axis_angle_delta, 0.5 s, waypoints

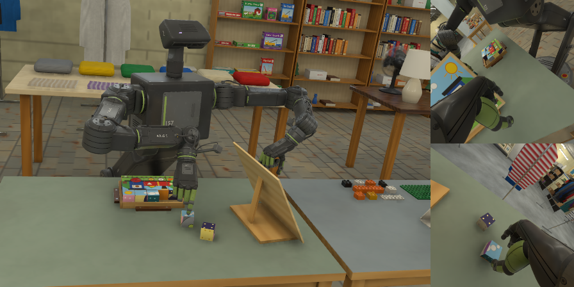R 424 -131 69, 1 -1 -100, 90 -44 1, 33, tips 15 14 124, 15 80 125, 6 44 74, -10 40 66, -21 39 59. L 349 262 105, -1 0 -100, 33 94 0, 34, tips 15 -13 125, 15 -80 125, 6 -43 74, -9 -41 65, -22 -39 60. Base. Camera 1542 -832 742, -78 54 -33, 54 84 11

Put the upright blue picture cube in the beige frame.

right position: 0.0 0.0 -2.6; rotation: -0.04 0.04 -1.00 2.3; gripper: 2.6; thumb: 0.0 0.5 0.0; index: 0.0 -0.5 0.0; middle: 0.0 0.0 0.0; ring: 0.0 0.0 0.0; little: 0.0 0.0 0.0
left position: 0.0 0.0 0.0; gripper: 3.4; thumb: 0.0 0.0 0.0; index: 0.0 0.0 0.0; middle: 0.0 0.0 0.0; little: 0.0 0.0 0.0
base: 0.0 0.0 0.0
